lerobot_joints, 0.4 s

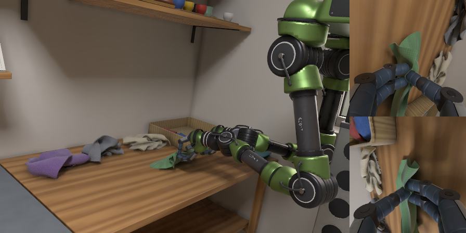R joints -53 -9 112 -73 -55 -112, 478 39 81, 70 -1 -72, -72 -5 -70, 0, tips 0 -5 143, 12 7 145, -12 7 145. L joints -13 -29 127 -50 -22 -126, 479 187 81, 69 0 -72, 72 12 69, 0, tips 0 6 142, 12 -7 144, -12 -7 144. Torso joints 588. Base. Camera -283 1156 533, 63 -74 -23, -74 -66 13
{"right_j1.pos": -53.5, "right_j2.pos": -9.0, "right_j3.pos": 111.8, "right_j4.pos": -73.5, "right_j5.pos": -54.9, "right_j6.pos": -112.2, "right_grip.pos": 0, "right_thumb_x.pos": 0.0, "right_thumb_y.pos": -5.3, "right_thumb_z.pos": 143.1, "right_index_x.pos": 11.5, "right_index_y.pos": 6.9, "right_index_z.pos": 145.2, "right_middle_x.pos": -11.5, "right_middle_y.pos": 7.2, "right_middle_z.pos": 145.2, "left_j1.pos": -12.5, "left_j2.pos": -28.7, "left_j3.pos": 126.9, "left_j4.pos": -50.0, "left_j5.pos": -22.1, "left_j6.pos": -125.7, "left_grip.pos": 0, "left_thumb_x.pos": 0.0, "left_thumb_y.pos": 5.7, "left_thumb_z.pos": 142.3, "left_index_x.pos": 11.5, "left_index_y.pos": -6.6, "left_index_z.pos": 144.1, "left_middle_x.pos": -11.5, "left_middle_y.pos": -6.9, "left_middle_z.pos": 144.4, "t1.pos": 587.8, "forward.pos": 0.0, "left.pos": 0.0, "turn_left.pos": 0.0}

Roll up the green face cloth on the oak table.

{"right_j1.pos": -54.2, "right_j2.pos": -10.1, "right_j3.pos": 108.8, "right_j4.pos": -76.3, "right_j5.pos": -54.2, "right_j6.pos": -107.4, "right_grip.pos": 0, "right_thumb_x.pos": 0.0, "right_thumb_y.pos": -0.9, "right_thumb_z.pos": 141.4, "right_index_x.pos": 11.5, "right_index_y.pos": 2.6, "right_index_z.pos": 143.7, "right_middle_x.pos": -11.5, "right_middle_y.pos": 2.9, "right_middle_z.pos": 143.7, "left_j1.pos": -12.6, "left_j2.pos": -29.8, "left_j3.pos": 123.4, "left_j4.pos": -60.4, "left_j5.pos": -19.4, "left_j6.pos": -113.9, "left_grip.pos": 0, "left_thumb_x.pos": 0.0, "left_thumb_y.pos": 2.2, "left_thumb_z.pos": 140.7, "left_index_x.pos": 11.5, "left_index_y.pos": -4.6, "left_index_z.pos": 143.1, "left_middle_x.pos": -11.5, "left_middle_y.pos": -3.7, "left_middle_z.pos": 143.2, "t1.pos": 587.8, "forward.pos": 0.0, "left.pos": -0.1, "turn_left.pos": 0.0}
